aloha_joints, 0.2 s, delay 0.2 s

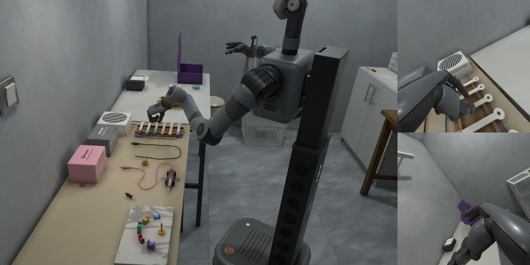R joints -8 16 40 138 -144 58 -109, 507 -375 385, 88 40 -26, 43 -90 10, 96, tips 17 -13 122, 29 106 123, 6 107 125, -18 107 121. L joints 30 12 -37 80 -6 -74 81, 664 79 59, 13 -18 -97, -85 -52 -2, 4, tips 26 -29 124, 25 -63 125, 6 -36 73, -12 -33 68. Torso joints 672. Camera -318 1295 818, 45 -76 -46, -85 -53 5
[0.528, 0.214, -0.644, 1.398, -0.103, -1.298, 1.409, 0.04, 0.026, -0.029, 0.124, 0.025, -0.063, 0.125, 0.006, -0.036, 0.073, -0.012, -0.033, 0.068, -0.136, 0.285, 0.699, 2.402, -2.507, 1.013, -1.911, 1.00, 0.017, -0.013, 0.122, 0.029, 0.106, 0.123, 0.006, 0.107, 0.125, -0.018, 0.107, 0.121, 0.672]

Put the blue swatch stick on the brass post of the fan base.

[0.529, 0.208, -0.648, 1.363, -0.094, -1.271, 1.415, 0.03, 0.026, -0.029, 0.124, 0.025, -0.063, 0.125, 0.006, -0.036, 0.074, -0.013, -0.033, 0.069, -0.135, 0.286, 0.700, 2.403, -2.506, 1.015, -1.910, 1.00, 0.017, -0.013, 0.122, 0.029, 0.106, 0.124, 0.006, 0.107, 0.125, -0.018, 0.107, 0.121, 0.671]
